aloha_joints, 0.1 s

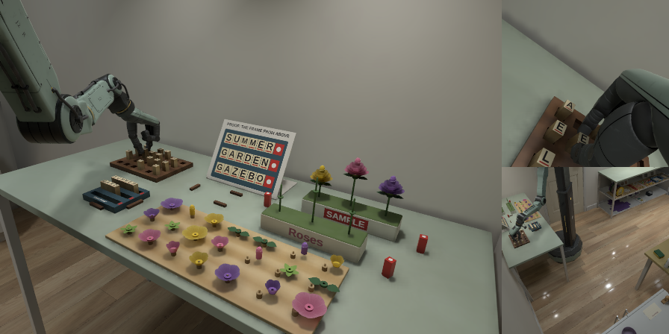R joints -81 23 75 -25 -69 43, 250 630 51, 2 1 -100, 75 66 2, 2, tips 19 41 148, 22 71 150, 8 53 83, -14 48 74. Torso joints 693. Camera 351 -544 445, 22 90 -38, 97 -23 3
[-1.410, 0.404, 1.304, -0.441, -1.197, 0.747, 0.01, 0.019, 0.041, 0.148, 0.022, 0.071, 0.150, 0.008, 0.053, 0.083, -0.014, 0.048, 0.074, 0.693]

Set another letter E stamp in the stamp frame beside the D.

[-1.410, 0.406, 1.332, -0.436, -1.223, 0.734, 0.00, 0.021, 0.054, 0.144, 0.024, 0.058, 0.145, 0.008, 0.053, 0.079, -0.014, 0.049, 0.071, 0.693]
